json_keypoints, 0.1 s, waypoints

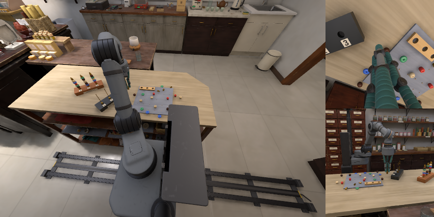R 280 -503 90, 0 0 -100, -17 -98 0, 14. Camera -53 96 661, 6 -59 -81, -100 -10 0
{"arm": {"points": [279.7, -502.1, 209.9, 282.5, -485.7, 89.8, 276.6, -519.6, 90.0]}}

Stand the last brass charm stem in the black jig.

{"arm": {"points": [347.4, -473.0, 208.1, 349.3, -460.5, 87.9, 344.7, -487.8, 88.2]}}
